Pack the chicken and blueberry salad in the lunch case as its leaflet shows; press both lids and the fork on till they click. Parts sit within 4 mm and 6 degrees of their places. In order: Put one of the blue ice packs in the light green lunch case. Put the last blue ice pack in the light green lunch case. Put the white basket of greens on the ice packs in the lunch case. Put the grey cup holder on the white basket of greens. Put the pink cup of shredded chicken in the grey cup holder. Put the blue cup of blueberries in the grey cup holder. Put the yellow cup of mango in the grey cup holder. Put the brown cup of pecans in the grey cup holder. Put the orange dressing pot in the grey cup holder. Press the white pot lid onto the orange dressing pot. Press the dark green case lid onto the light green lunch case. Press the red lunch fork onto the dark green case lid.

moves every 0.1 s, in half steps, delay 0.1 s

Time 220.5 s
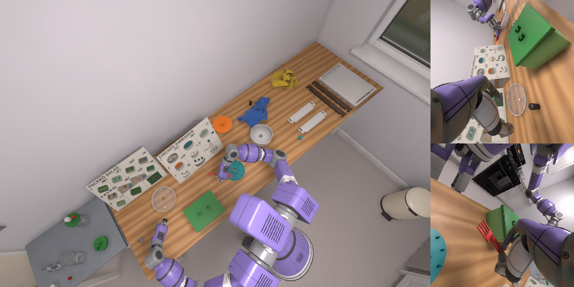C566 R476830335450587502496500400002t518533606i519554608m506545564r490542557e568810356 L390820257447581525457500409035t515487624i515419625m506456574r490460566e454808182

R457490410500464500500m500500501
R457492412500464500500
R455496410500464500500
R455498408500464500500
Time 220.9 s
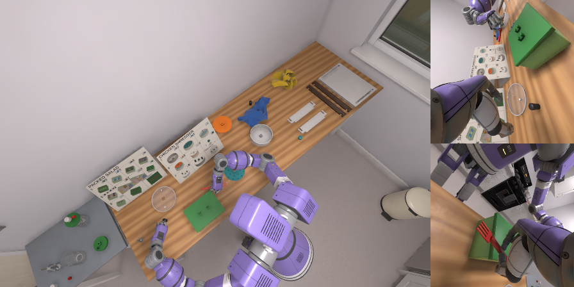C566 R467828315451587489523500403002t517533606i519554608m506545565r490542558e550812352 L390820257447581525457500409035t515487624i515419625m506456574r490460566e454808182

R455502408498464500500
R457504412500466500500t500501499
R459508416500468500500
R463510424500470502500
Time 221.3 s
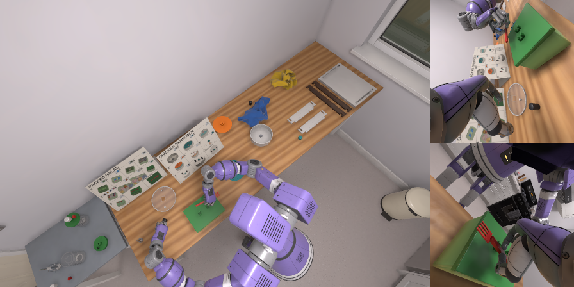C566 R457828295456587476548500412002t517533606i519554608m506545565r490542558e531811342 L390820257447581525457500409035t515487624i515419625m506456574r490460566e454808182

R471512440500476502500
R476510456500482500500
R488506476
hold
